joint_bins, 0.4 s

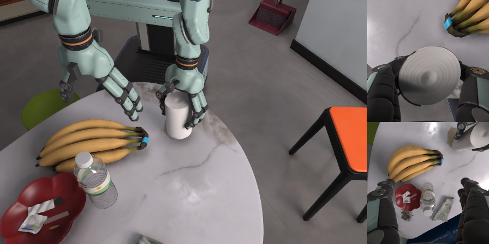R joints -34 64 -7 58 -35 81 -78, 659 117 729, 0 0 -100, 0 100 0, 152, tips 0 -92 177, 15 90 178, -15 90 178. L joints -6 40 -22 127 -13 -2 77, 522 276 565, 24 -6 -97, -26 -97 0, 69, tips 0 50 177, 15 -38 178, -15 -44 178. Torso joints 291. Camera 1045 431 1228, -60 -16 -79, -25 97 -1

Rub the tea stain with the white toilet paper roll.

128 128 128 128 128 128 128 255 128 128 128 128 128 128 128 128 128 128 128 128 129 128 127 128 90 128 128 128 128 128 128 128 128 128 128
